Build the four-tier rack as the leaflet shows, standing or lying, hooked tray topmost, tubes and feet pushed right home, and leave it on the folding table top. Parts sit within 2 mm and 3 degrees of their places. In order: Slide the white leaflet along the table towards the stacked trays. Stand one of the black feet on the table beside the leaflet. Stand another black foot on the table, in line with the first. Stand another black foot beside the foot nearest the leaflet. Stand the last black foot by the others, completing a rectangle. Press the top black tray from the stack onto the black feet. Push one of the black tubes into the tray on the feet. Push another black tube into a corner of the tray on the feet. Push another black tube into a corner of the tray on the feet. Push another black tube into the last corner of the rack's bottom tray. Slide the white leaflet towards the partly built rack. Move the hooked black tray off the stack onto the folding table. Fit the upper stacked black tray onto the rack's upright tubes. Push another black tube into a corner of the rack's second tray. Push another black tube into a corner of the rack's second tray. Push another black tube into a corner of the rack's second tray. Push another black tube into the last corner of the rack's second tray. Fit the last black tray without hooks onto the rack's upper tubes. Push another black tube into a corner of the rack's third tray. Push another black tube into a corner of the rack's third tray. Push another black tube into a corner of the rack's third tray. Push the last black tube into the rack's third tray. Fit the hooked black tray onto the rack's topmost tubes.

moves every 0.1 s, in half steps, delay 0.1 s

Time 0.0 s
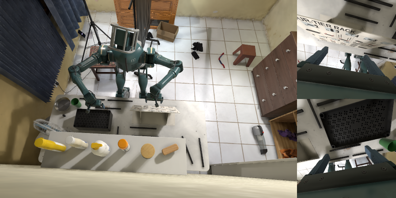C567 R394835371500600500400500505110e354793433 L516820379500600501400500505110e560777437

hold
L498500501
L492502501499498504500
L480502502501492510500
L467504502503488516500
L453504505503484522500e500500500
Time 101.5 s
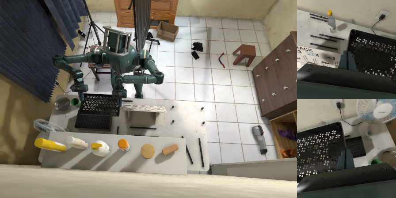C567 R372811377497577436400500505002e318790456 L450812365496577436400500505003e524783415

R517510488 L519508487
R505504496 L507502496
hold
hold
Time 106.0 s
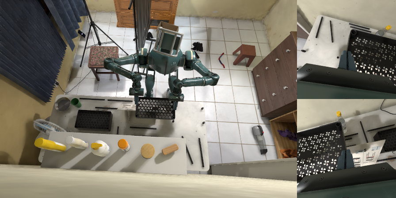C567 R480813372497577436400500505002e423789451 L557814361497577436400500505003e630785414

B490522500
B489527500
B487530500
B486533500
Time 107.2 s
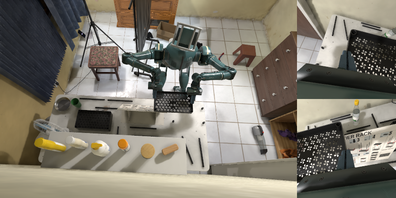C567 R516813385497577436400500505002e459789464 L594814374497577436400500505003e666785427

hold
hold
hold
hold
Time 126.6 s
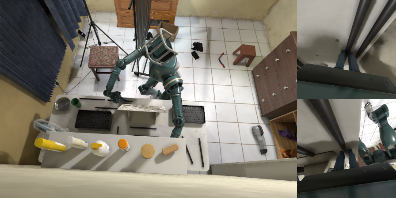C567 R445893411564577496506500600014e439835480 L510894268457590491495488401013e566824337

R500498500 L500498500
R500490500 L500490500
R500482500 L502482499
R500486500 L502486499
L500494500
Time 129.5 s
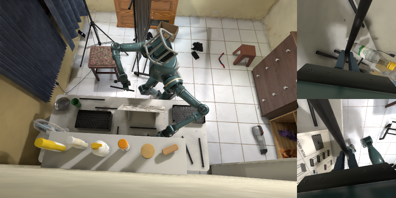C567 R454860428505600494483506598013e430802502 L518867305448579468426439472013e611813358

R507482515497494518500 L436490496480524496500
R506486511497496516500 L443492493482520497500
R502490508498498513500 L458494495485516499500
R501496504501498508500 L476496497489512499500
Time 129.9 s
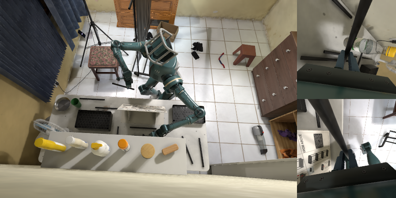C567 R456856431491599492478506597013e431797503 L504865304443575466421439496013e604814351

R501498502499498504500 L489498497
hold
L500500500500500500500
hold
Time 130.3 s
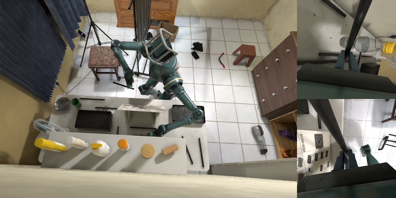C567 R456855431487599491477505597013e432796503 L500864304442574466421439503013e601814350

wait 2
B499500502
B497502508
B495504517
B492506527
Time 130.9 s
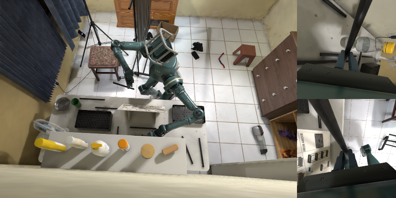C567 R457855431487599491476506597013e432796502 L503864304442574465421439503013e603814350

B490508536
B487510544
B484511551
B482512557
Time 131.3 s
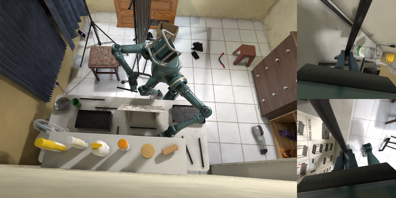C567 R467855421488599490466505594013e434796489 L526864299446574459421439494013e621814357

B481513564
B479514569
B478515573
B476516577
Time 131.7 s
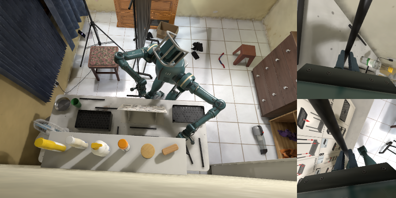C567 R488855406490599488448505585013e443796467 L569865298455574450423439479013e651814373

B476516579
B475516581
B475516580
B476516579
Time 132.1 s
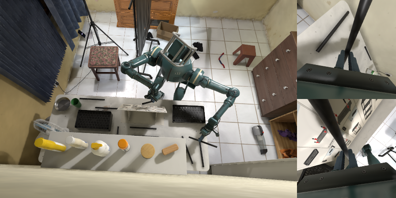C567 R518855394493599486429505570013e459796443 L623864309468574441431439461013e685814401

B477516576
B478515574
B479514569
R500500500 B480513564
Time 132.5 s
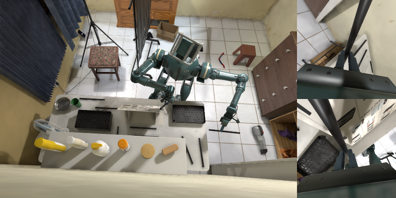C567 R549855389497599485415505552013e481796423 L671864332483574435442439446013e710814436

B482512559
B484511553
B487510545
B490508536
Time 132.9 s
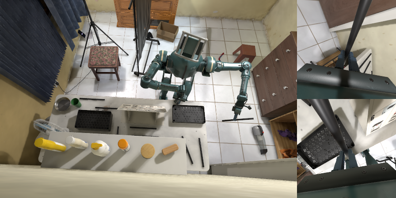C567 R574855391500599485407505535013e500796411 L704864357495574433453439436013e723814466

B492506528
B494504519
B497502510
hold
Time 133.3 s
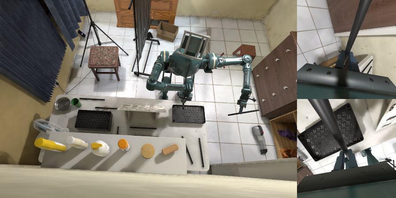C567 R585855394501599484404505527013e511796407 L718864371501574432459439432013e727814482

hold
hold
hold
R498500494496498501500 L491496497496508495500
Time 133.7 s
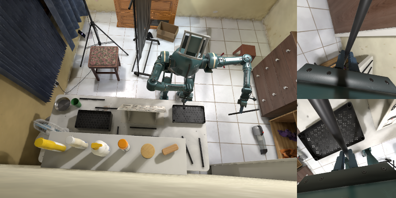C567 R586855394501599485404505526013e511796407 L719864372502574433459439432013e727814482

R494498487490496501500 L477492493492516488500
R489496480485494501500 L459488490488522483500
R485496473484492501500 L445484486487526481500
R482496470482492504500 L436480483486528482500
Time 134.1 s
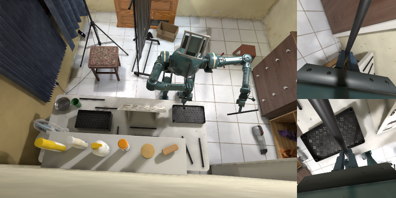C567 R585855391501598478403506523013e510795407 L714863371501570429447439440013e727814483

R481496468482492504500 L431478483485528480500
R482494466482492502500 L429478483485528480500
R482494466482492502500 L427480482487528481500
R482496466482492502500 L427480482487528481500
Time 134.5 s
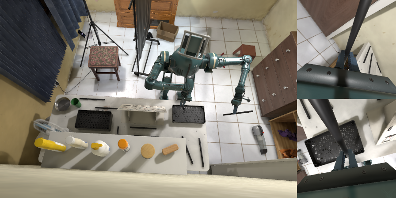C567 R581854384501594465401507516013e506795409 L699858367495562422428444460013e727814480

R481496466482492504500 L425480483485528480500
R481496466482492504500 L425480483485528480500
R482496466482492502500 L425480483486528482500
R482498466482490502500 L423480483487528481500
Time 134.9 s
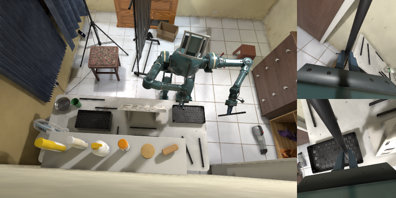C567 R576853377501588453401506509013e502795411 L683854363487555418413453483013e728815473

R481500466482492502500e480500511 L423482483487528479500
R481500466484492501500 L425484484485528480500
R482500466484492501500 L425484484485528480500
R483502468482492504500 L425488484486528482500
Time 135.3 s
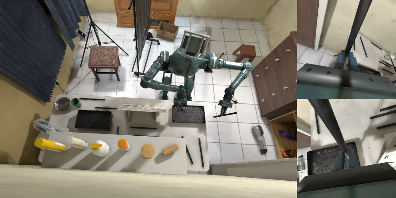C567 R572853369504581442400505501013e498795413 L666850360477549416406466507013e727817463

R483504468482492504500 L428490486487528481500e490502449
R484508470482492502500 L430494485487528479500e488500449
R482512472482492502500 L434498486485528480500e487502454
R486518475484492501500 L442506490486526483500
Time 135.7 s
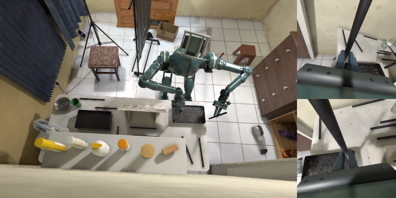C567 R568854362506573432400503495013e494798415 L650848356466545417406483530013e724818451

R489520478486494502500 L451510493489522485500
R494520487490496501500 L467516496492516488500
R498518494494496500500 L482518497495512491500
R499512498 L493512498
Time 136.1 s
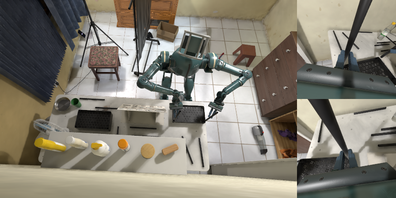C567 R566858358508565425401500490013e491802415 L639850355457542420411497546013e721820444

L497506499499502498500
R500502500
hold
hold
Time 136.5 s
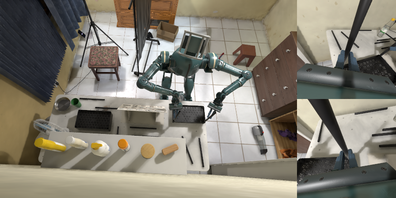C567 R566860358509564424401500488013e491804415 L638852354456542421413500549013e721820443

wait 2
R499502498 L502504499
R497506499 L502508499
R496508499 L499510498
R496508499 L499510498
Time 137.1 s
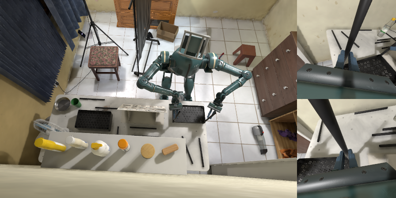C567 R566861357509564424401500489013e491804415 L638853354456542421413500549013e721821443

R497510499 L500510500
R500510500 L500512500
R500510500 L500512500
R500510500 L500510500
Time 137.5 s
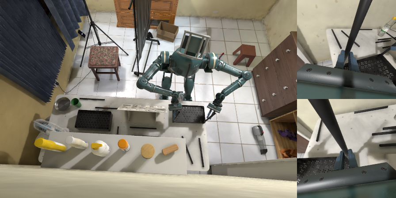C567 R565863357509564424401500489013e491806415 L638856354456542421413500549013e721822443

R500510500 L500510500
R500510500 L500510500
R500510500e504496499 L500510500
R500510500e503498497 L500510500
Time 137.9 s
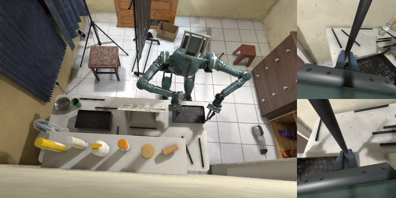C567 R565865357509564424401500489013e491807415 L638858354456542421413500549013e721823443

R500508500 L500508500
R500508500 L500508500
R500508500 L500508500
R500500500500500500500 L500500500
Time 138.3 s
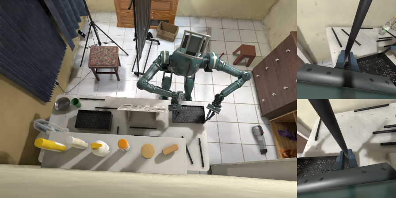C567 R565866357509564424401500489013e491807414 L638860354456542421413500549013e720823443

L500498500
hold
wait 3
L499500498
hold
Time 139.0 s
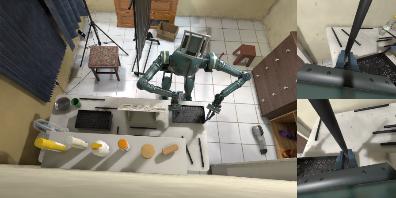C567 R565866357509564424401500489013e491807414 L638859354456542421413500549013e721823443

L499502498
L499504498
L500504500
hold
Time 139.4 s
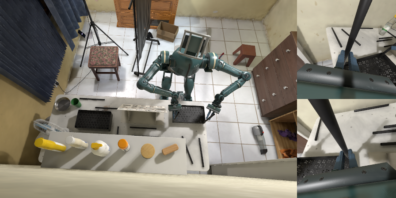C567 R565866357509564424401500489013e491807414 L638860354456542421413500549013e720823442

L500504500
hold
hold
R500502500500500500524 L500504500500500500525
hold
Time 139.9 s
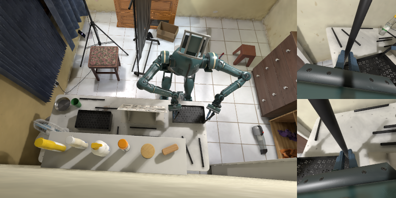C567 R565866357509564424401500489013e491807414 L638860354456542421413500549013e720823443

hold
hold
hold
hold
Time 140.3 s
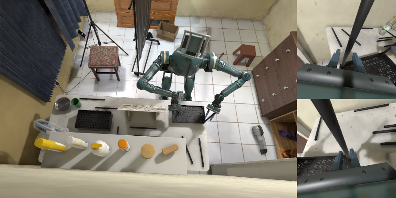C567 R565866357509564424401500489026e491807414 L638860354456542421413500549038e720823443

hold
hold
hold
hold
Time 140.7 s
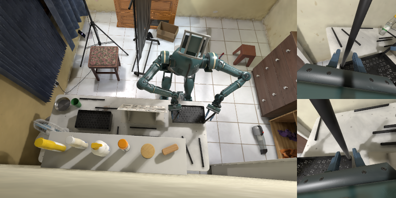C567 R565866357509564424401500489037e491807414 L638860354456542421413500549038e720823443

hold
hold
hold
hold
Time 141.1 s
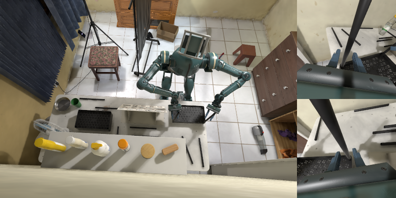C567 R565866357509564424401500489037e491807414 L638860354456542421413500549038e720823443

hold
hold
hold
hold
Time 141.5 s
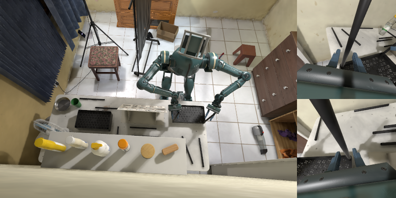C567 R565866357509564424401500489037e491807414 L638860354456542421413500549038e720823443

hold
hold
hold
R495494542 L520494536
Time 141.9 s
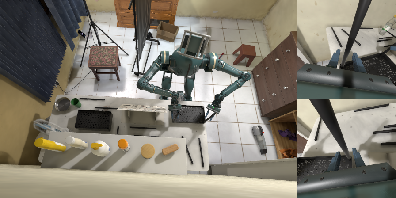C567 R565866357509564424401500489037e491807414 L638860354456542421413500549038e720823443

R488484580501500502500 L536488570503500501500
R484468575504496505500e480476521 L524488572508494506500
R482460548507494508495e480460523 L498496551516490511530
R476446531508492512500e478450530 L473502538522486516500
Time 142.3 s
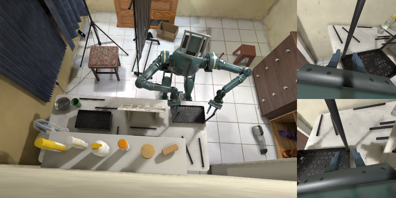C567 R563862370509565424401499487037e487805418 L643858365457543421412497547038e725821454

R473430526509490516500 L454500534525482517500
R468424523512490517500 L440500530526482517500
R464428518514490517500 L435504526527482518500
R459430516514488518500 L432504522527482518500
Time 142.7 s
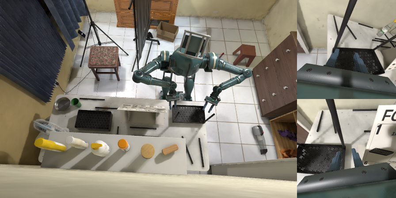C567 R558848376507571430403490480032e482794426 L634859373460552425408479534050e723822447

R456434514513486521500 L429504521526482517500e456512416
R454444515513484521500 L427502520526482517500
R453458511515484520500 L427504520527482518500
R453476509515486520500 L427504520527482518500
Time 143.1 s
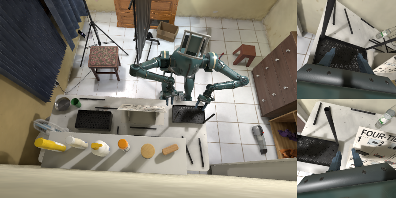C567 R548834380503578438408478468032e476788436 L618859378463562431409461514068e712825429

R453490509515486520500 L426504518527482518500
R452506507513486521500 L425504516526482517500e426514436
R452520507514486523500e489506516 L425504516527482518500e425512445
R452538507516486522500e490510514 L429502515525482519500e427514457
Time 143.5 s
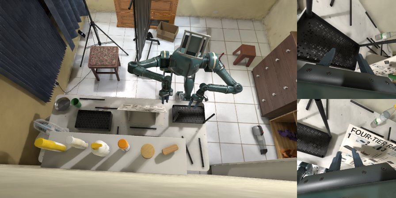C567 R538832382497585447416469455032e472789442 L602860382463571440415448492068e697830414

R456550506515486520500e488516508 L432502516525482517500e433516461
R459556505513486519500 L439502514524484515500
R468556504510488518500 L449504512521486514500
R478544503509490514500 L467502509517488513500
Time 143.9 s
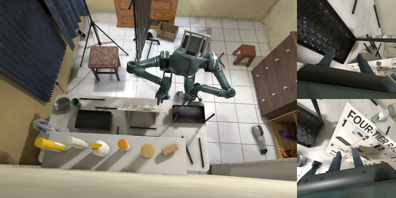C567 R528842383489589456427462443032e469792444 L587861385461577449424442470068e682833406

R488528502508494510500 L482500504511492509500
R494514502 L492500501506496504500
hold
hold
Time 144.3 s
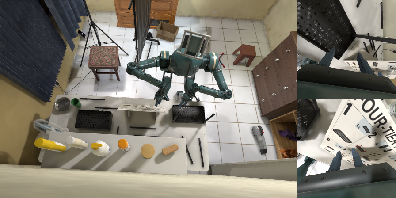C567 R525849384484590460433460437032e469794443 L582861386459579454431440459068e677835404

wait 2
B500499500
B500496500
B500492500
B500489499
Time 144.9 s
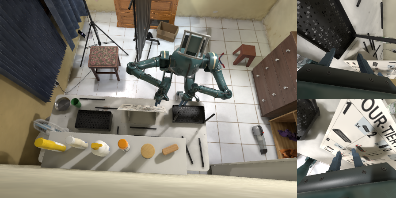C567 R524849384484590460433460437032e469794443 L582861386459579454431440459068e676835404

B500487499
B500485500
B500482500
B500479499
